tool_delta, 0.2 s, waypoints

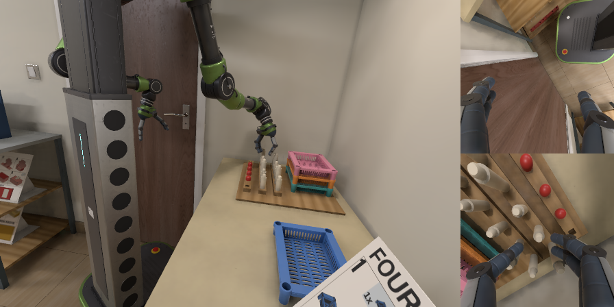R 209 319 1070, 0 100 0, -76 0 65, 42, tips 0 -30 145, 12 29 147, -12 29 147. L -384 273 1105, 21 96 20, -68 29 -67, 126, tips 0 75 145, 12 -74 147, -12 -74 147. Base. Camera 437, 2 31 95, 100 -8 0

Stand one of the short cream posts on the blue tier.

R500499529500500500494t500503500i500498500m500498500 L500500500 B500500500
